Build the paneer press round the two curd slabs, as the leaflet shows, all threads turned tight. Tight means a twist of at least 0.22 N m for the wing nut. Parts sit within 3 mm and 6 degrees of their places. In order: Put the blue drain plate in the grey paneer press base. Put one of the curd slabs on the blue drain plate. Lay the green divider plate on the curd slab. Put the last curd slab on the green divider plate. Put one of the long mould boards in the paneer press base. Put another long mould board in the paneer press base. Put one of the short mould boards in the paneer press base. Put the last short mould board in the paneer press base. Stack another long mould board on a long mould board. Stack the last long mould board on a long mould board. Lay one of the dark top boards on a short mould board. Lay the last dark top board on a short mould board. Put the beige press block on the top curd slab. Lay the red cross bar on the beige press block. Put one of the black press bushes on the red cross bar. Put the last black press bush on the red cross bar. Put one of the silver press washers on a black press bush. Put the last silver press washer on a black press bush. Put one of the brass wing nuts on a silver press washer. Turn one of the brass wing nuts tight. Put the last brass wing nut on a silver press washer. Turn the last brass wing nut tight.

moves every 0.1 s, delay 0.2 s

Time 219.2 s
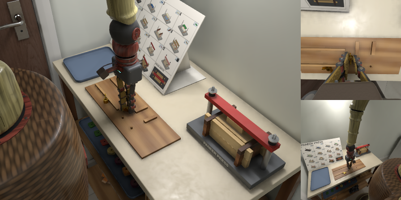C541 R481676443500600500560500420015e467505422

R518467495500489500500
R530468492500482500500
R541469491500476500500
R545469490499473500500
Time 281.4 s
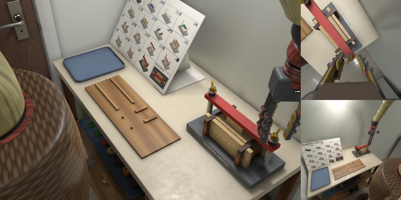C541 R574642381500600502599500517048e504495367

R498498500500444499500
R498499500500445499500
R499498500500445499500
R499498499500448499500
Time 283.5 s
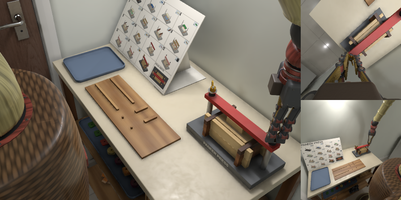C541 R574642381500600501510499599016e504494367

hold
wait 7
R500498501500523499500
R500498501500546500500
R500498501500557500500
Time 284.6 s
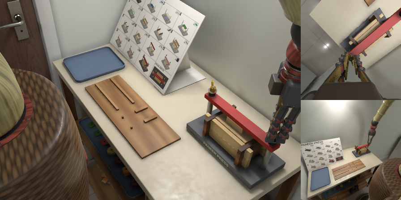C541 R574642381500600501530499595016e504494367

R500498501500558500500
R500498501500559500500
R500498500500559500500
R500498500500559501500
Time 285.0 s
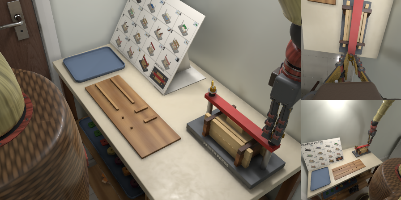C541 R574642381500600501585499552016e504494367

R499498500500558501500
R499498500500558501500
R499498499501558501500
R498498499501558501500
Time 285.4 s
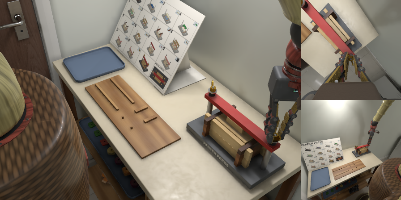C541 R574642381500600501596500472016e504494367

R498498499500558501500
R498498499500558501500
R497498499501558501500
R497498500501558501500
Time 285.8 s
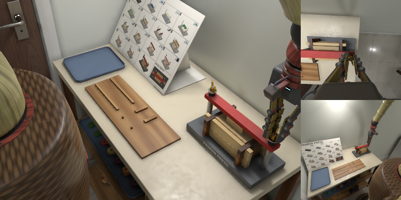C541 R575642381501600501535500406016e504494367

R497498500501558501500
R497498500501558501500
R497498500501558501500
R497498501501558501500
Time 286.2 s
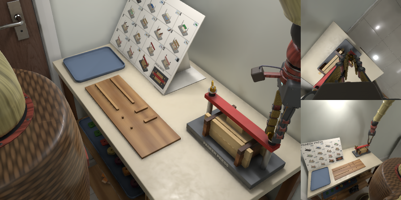C541 R575642381501600501454501411016e504494367

R497498501501558501500
R497498501501558501500
R497498502501558501500
R497498502500558501500
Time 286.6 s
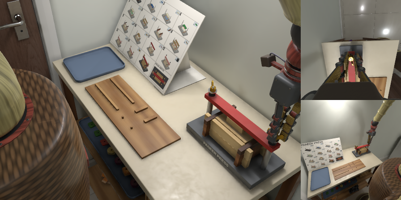C541 R574642381500600501407501464016e504494367

R498498502500558501500
R498498502501558501500
R498498502501558500500
R498498502500558500500
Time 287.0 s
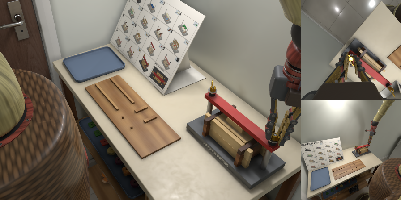C541 R574642381500600501415499553016e504494367

R499498503500553500532
hold
R499498502500503500500
R499498502500488500500
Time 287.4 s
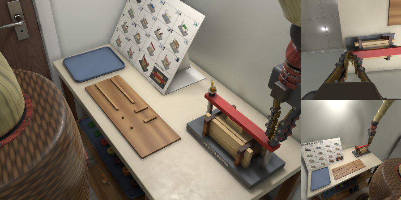C541 R574642381500600501457499590017e504494367

R499499501500481500500
R499498500500468500500
R499498499500454499500
R499498499500446499500
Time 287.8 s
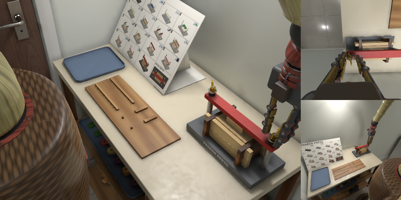C541 R574643381500600501428499569047e505494367

R499498499500444499500
R499498499500444500500
R499498499500444500500
R499499500500445500500
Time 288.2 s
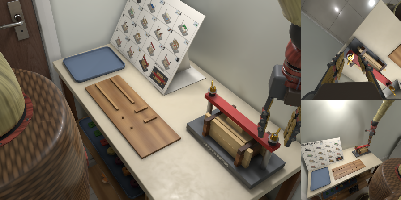C541 R574642381500600501400500497048e504494367

R499499500500445499500
R499498500500444499500
R499498500500444499500
R499498500500445500500
